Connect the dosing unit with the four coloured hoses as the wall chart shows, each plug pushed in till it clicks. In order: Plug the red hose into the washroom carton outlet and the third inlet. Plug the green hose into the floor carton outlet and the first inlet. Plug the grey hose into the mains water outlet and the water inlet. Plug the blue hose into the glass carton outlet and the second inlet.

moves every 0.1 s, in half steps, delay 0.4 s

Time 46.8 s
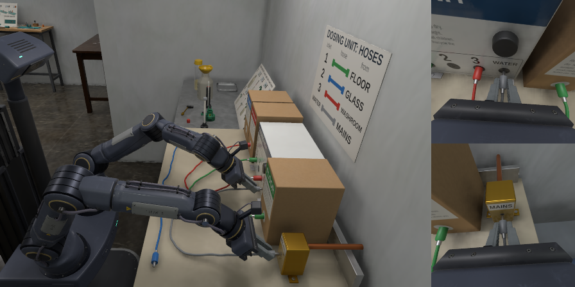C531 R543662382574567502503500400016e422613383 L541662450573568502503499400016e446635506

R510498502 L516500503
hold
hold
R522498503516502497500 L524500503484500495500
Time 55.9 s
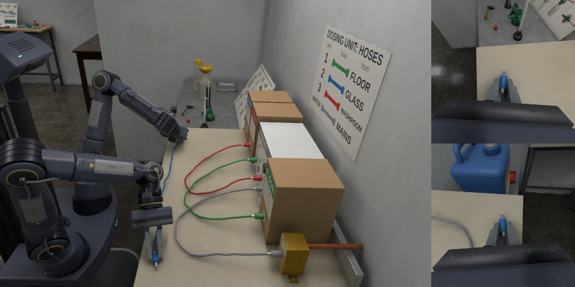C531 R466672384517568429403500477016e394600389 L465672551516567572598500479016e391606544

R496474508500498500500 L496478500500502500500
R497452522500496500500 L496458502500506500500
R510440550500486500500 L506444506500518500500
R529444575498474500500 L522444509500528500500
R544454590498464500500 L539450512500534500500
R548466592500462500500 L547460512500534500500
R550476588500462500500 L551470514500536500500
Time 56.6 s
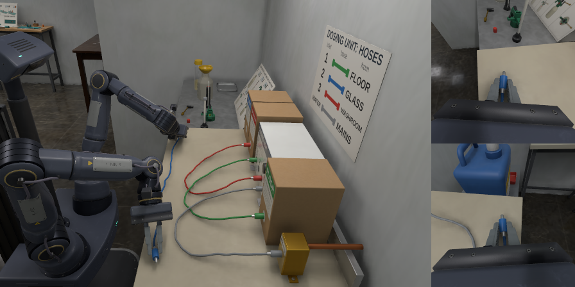C531 R466666387519568429403500475016e393600389 L465667552518568572597500476016e386604542

R550482584500462500500 L551478512500536498500
R550486582500460500500 L551484512502536498500
R550488582500460500500 L550486510502536498500
R548492578500462498500 L548490510500534500500
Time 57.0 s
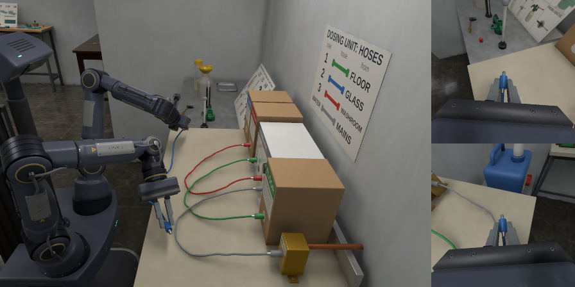C531 R475657405535568435412500452016e397600394 L473657554534568565589500454016e380603540

R547494576502462498500 L548492508500534500500
R547496576502462500500 L550496508500534500500
R549496576500462500500 L550498506500534500500
R549498576500462500500 L548500506500534500500e517512521
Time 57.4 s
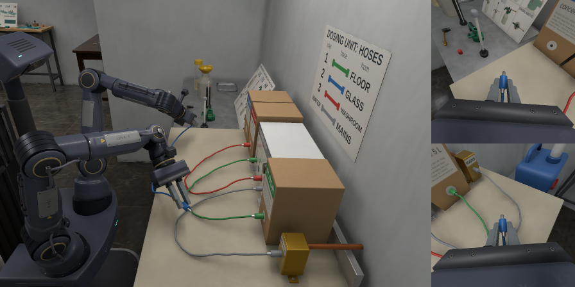C531 R486655422551568447428499430016e402600399 L484654556549567555574500433016e379603540

R549500576500460498500 L548500506500534498500
R551502578502460498500 L548502506500534498500
R554504580502462500500 L550502504500536500500
R558506582500462500500 L552506504500536500500
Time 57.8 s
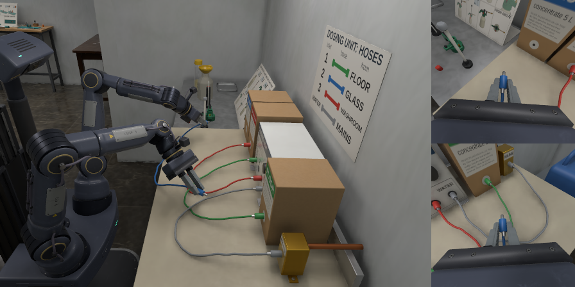C531 R496654438563568463450499414016e407602404 L495654558561568541556500417016e382604543

R560508583500462500500 L554510506500534500500
R566512585500462500500 L556512506500534498500
R570518583502466500500 L558516503500534498500
R573524575502476498500 L562522505502528500500
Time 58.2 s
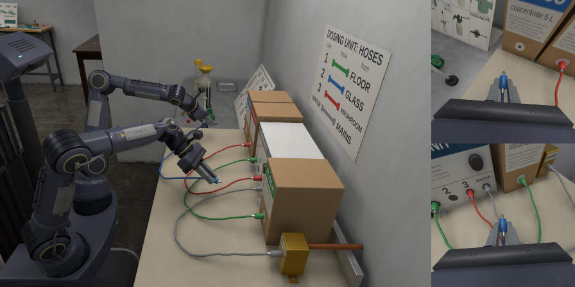C531 R507655454571568481475500403016e414605409 L505655560569568525534500406016e388608549

R573530565e568556551 L566528505502522500500
R560532541500496498500 L556528502500512500500
R545528522 L540524500
R524514507 L520512499e524520509
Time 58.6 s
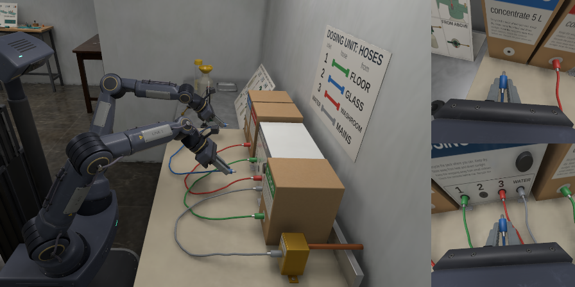C531 R521658472573568499499500400016e426612417 L518658561573567508511499401016e398617558

L504502500502500498500
hold
hold
hold
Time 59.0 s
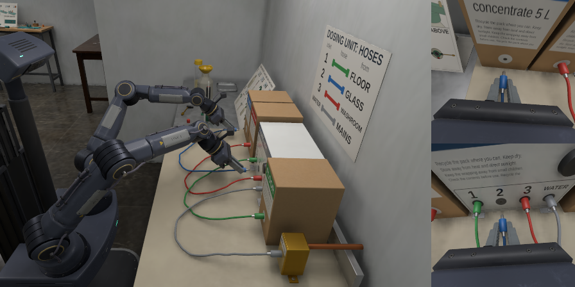C531 R533665480573568502503500400016e434620424 L528664562573568502503500400016e407624562

hold
R506490498500502502500 L508488498500498500500
R516482497 L516480497
R522482497502502502500 L522482497
R522488499 L520488499
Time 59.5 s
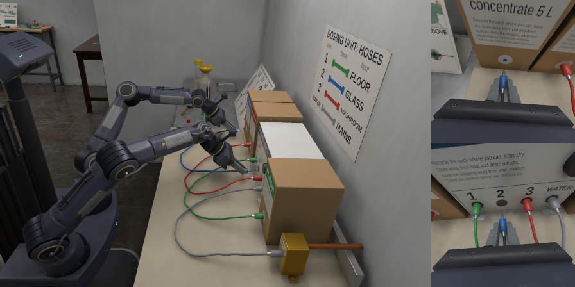C531 R533665480574568502503500400016e434620424 L529664562574567502503500400016e407624562

R520494499 L520494497
R516498499 L516496499
R516498497 L516498499
R516496499 L516498499
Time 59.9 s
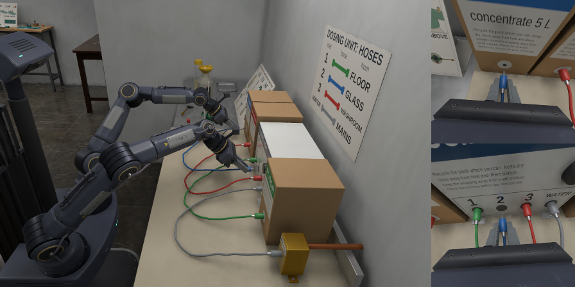C531 R537662480573569501501500400016e437623426 L532662562574567503504500400016e411626561

R520498499 L520496499
R522498499500500498500 L522498499
R518498499 L520498499
hold
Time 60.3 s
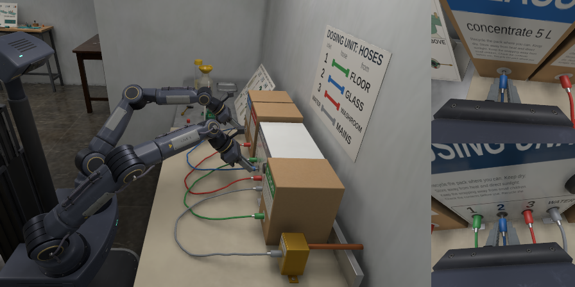C531 R541662480573569501502500400016e439626428 L536662562574567503504500400016e415628561

hold
R524498499516500495500 L524498501484498495500
R532500499532500497500 L534498501468498493500
R530500499542500496500 L534498501460498492500
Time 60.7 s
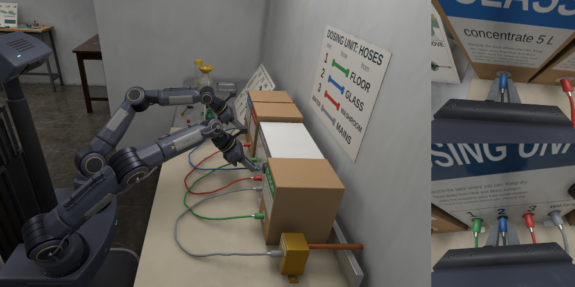C531 R542662480572570501501500400016e441629430 L537661562573569503504500400016e417629560

R526498497544500496500 L530500501460498490500
R526500497544502496500 L528500501460496492500
R526500497542502496500 L526500501462496492500
R526498497530502495500 L526498501474496493500
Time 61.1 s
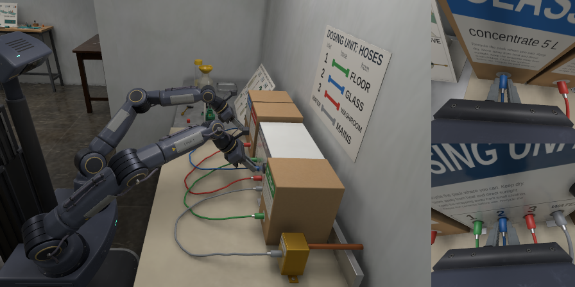C531 R543662480571570510501513401016e442628424 L538661562572569493504486401016e420634562

hold
hold
L524498501500496492500
hold
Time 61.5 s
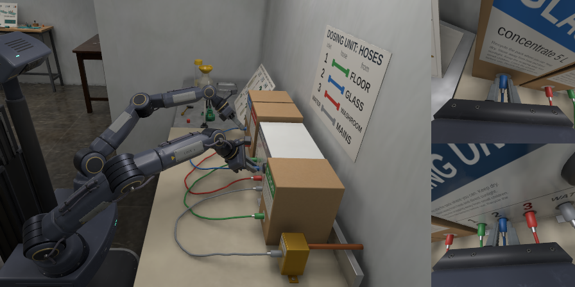C531 R543662480570565529501540408016e442626414 L539661562573564475504459409016e421640566

hold
R516498497 L516498499
R508500498 L508500500
R500500496 L502500500e485500513
R496500496 L496498498e486502511
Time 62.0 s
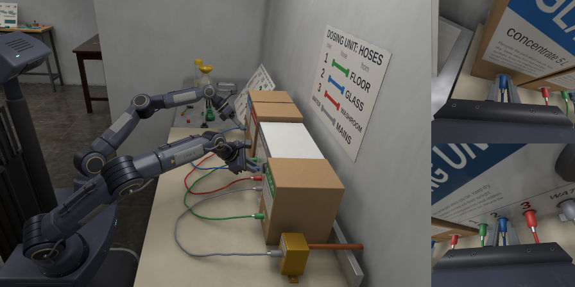C531 R543662480570564530501542409016e442626414 L539661562572564473504458409016e422640566

hold
L498498498
hold
hold
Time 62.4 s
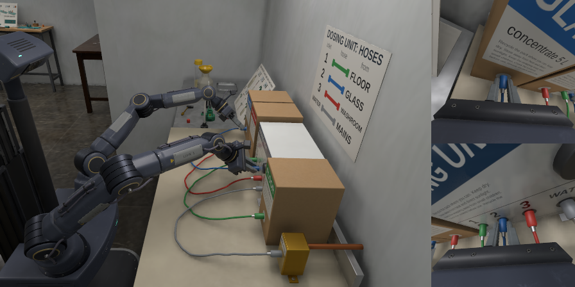C531 R543662480572562531502543410016e440624413 L539661562574562474504457410016e419639568

R496498496500502502521 L496498498500500500521
hold
hold
hold
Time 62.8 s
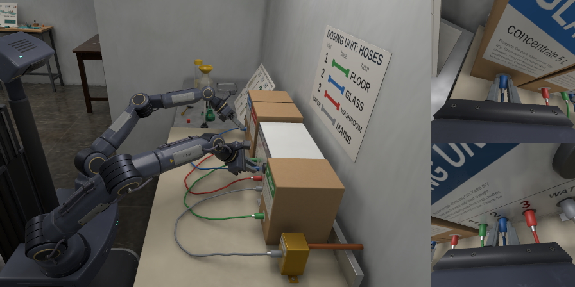C531 R543662480572562531502543410016e440624413 L539662562575561474504457410016e418639568

L498496498
R498498498
hold
hold
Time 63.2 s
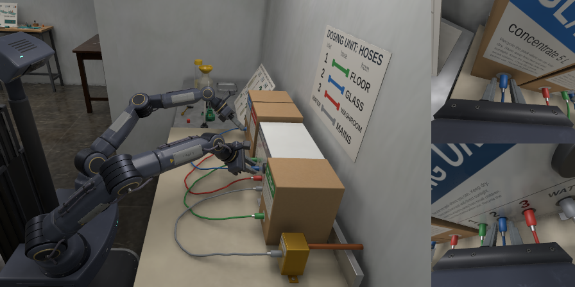C531 R543662480572563530501543410037e439623413 L538662562575561474504457410037e418639568

hold
hold
L498496498
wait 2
R482482497 L482480497
R464462498498500498500 L464462496
R444442496498498498500 L444442496502500500500
R434438497494494498500 L434438495506504500500
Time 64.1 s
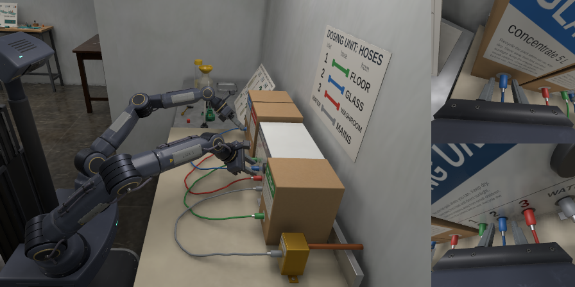C531 R543662480572563530501543410037e439623413 L539662562575561474504457410037e418639568

R434442495488488495500 L434440495514512497500
R436448497480482493540 L438446495522518495540
R444458496476480491540e473480479 L444458496526522493540
R446462496474478491540 L446462496528522493540
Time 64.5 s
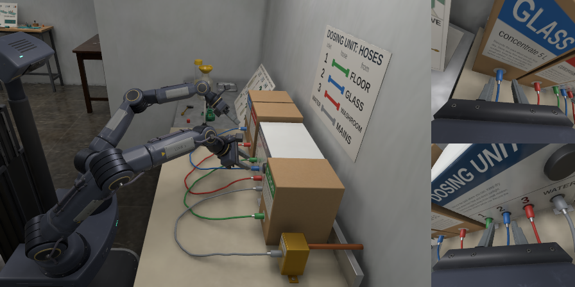C531 R534653480572563530503541409037e432616410 L529652562575562475503459409037e409632568

R448464494474478491540 L446464496526522495540
R446466496476478491535 L446466494526522495540
R442466499476478491500 L442466497526522493500e456484500
R442470497476478491500 L442468497526520493500
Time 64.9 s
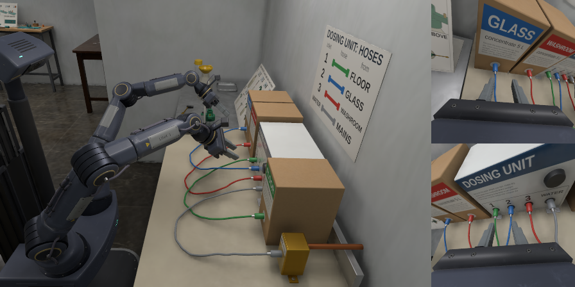C531 R522643479572563530518525405045e425611405 L517643561574562475489475404040e398626568

R450474498480482493500 L450474498520516495500
R460480496486488495500 L460480496514512497500
R478490497 L478490497508508500500
hold
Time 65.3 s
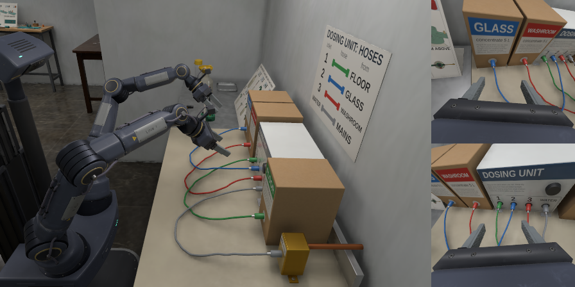C531 R510637479571564530534506406080e418607402 L506636561573564476473494404080e388622567

R498500498500500500500
hold
hold
hold
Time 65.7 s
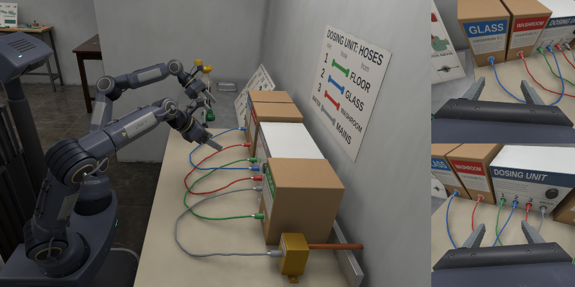C531 R505634479571564529539500408080e415606400 L501634561572565475467500405080e384620566

hold
hold
hold
hold
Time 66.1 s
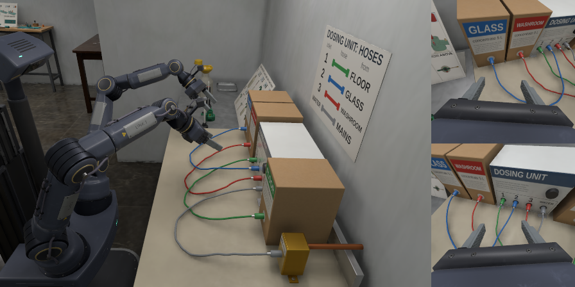C531 R505634479571564529539499408080e415606400 L501634561572565475467500405080e384620566

hold
hold
hold
hold
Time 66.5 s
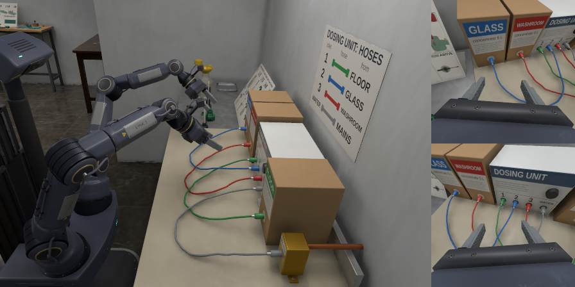C531 R505634479571564529539499408080e415606400 L501634561572565475467500405080e384620566

done
